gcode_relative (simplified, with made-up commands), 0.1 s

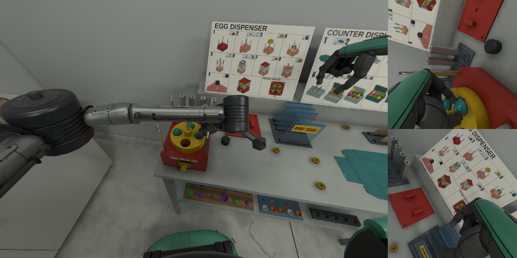R 454 -440 1086, -2 1 -100, 96 26 -2, 23, tips 15 21 124, 15 73 125, 7 43 74, -10 40 66, -21 39 59. L 443 -68 929, 15 51 -84, -90 42 10, 7, tips 15 -29 124, 16 -60 126, 6 -44 67, -10 -41 59, -21 -41 54. Base. Head -6 41. Camera 136 -9 1296, 66 -8 -75, -11 -99 1

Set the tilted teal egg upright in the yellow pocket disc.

T1 G91 G1 X0.0 Y0.0 Z0.0 A0.0 B0.0 C0.0 S23.1
T2 G91 G1 X-0.3 Y-1.1 Z-0.2 A2.3 B-0.5 C0.1 S0.0
